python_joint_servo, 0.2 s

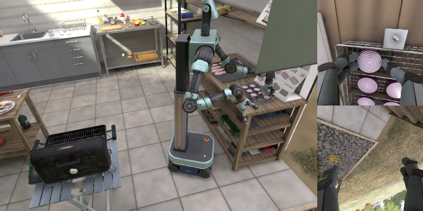R joints -19 33 136 19 -78 -32, 429 -299 961, 57 0 -82, 46 83 32, 126, tips 0 -75 146, 12 74 147, -12 74 147. L joints 34 -7 56 -10 -83 32, 619 186 825, 12 6 -99, -88 -46 -14, 46, tips 0 32 145, 12 -31 147, -12 -32 147. Torso joints 784. Base. Camera 156 -1512 1870, -25 77 -58, 96 27 -6
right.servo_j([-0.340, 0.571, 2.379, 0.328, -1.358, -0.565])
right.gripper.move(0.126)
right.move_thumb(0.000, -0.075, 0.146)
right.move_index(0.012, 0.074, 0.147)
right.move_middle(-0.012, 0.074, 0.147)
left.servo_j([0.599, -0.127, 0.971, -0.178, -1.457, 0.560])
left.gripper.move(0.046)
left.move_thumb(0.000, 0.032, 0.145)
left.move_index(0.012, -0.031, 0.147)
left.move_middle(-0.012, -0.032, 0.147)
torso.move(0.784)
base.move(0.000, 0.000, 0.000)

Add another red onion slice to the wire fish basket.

right.servo_j([-0.339, 0.570, 2.379, 0.327, -1.359, -0.566])
left.servo_j([0.600, -0.126, 0.967, -0.176, -1.454, 0.560])
left.gripper.move(0.045)
left.move_thumb(0.000, 0.033, 0.145)
left.move_index(0.012, -0.032, 0.147)
left.move_middle(-0.012, -0.033, 0.147)
